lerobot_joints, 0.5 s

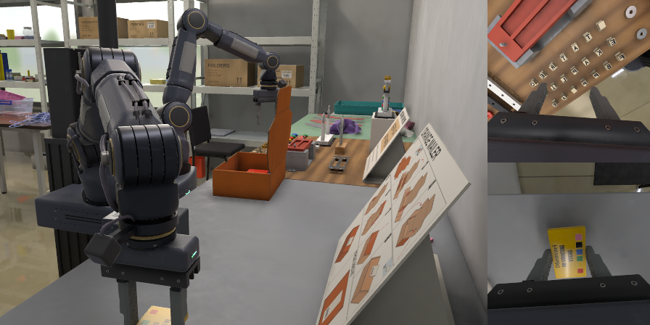R joints 35 48 -22 43 3 75 38, 469 -641 867, 0 0 -100, -100 -7 0, 54. L joints 46 4 6 96 -17 67 -81, 311 503 973, 0 0 -100, -71 -71 0, 70. Torso joints 456. Base. Camera 720 -1048 1195, -30 92 -24, 95 31 1
{"right_j1.pos": 35.1, "right_j2.pos": 48.1, "right_j3.pos": -21.8, "right_j4.pos": 43.2, "right_j5.pos": 2.9, "right_j6.pos": 75.3, "right_j7.pos": 37.8, "right_grip.pos": 49, "left_j1.pos": 46.5, "left_j2.pos": 4.1, "left_j3.pos": 5.6, "left_j4.pos": 96.2, "left_j5.pos": -16.9, "left_j6.pos": 66.9, "left_j7.pos": -80.9, "left_grip.pos": 64, "t1.pos": 455.5, "forward.pos": 0.0, "left.pos": 0.0, "turn_left.pos": 0.0}

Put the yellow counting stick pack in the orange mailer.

{"right_j1.pos": 35.1, "right_j2.pos": 48.0, "right_j3.pos": -21.9, "right_j4.pos": 42.8, "right_j5.pos": 2.9, "right_j6.pos": 76.0, "right_j7.pos": 37.8, "right_grip.pos": 40, "left_j1.pos": 46.5, "left_j2.pos": 4.1, "left_j3.pos": 5.6, "left_j4.pos": 96.2, "left_j5.pos": -16.9, "left_j6.pos": 66.9, "left_j7.pos": -80.9, "left_grip.pos": 64, "t1.pos": 455.5, "forward.pos": -0.1, "left.pos": 0.0, "turn_left.pos": 0.0}
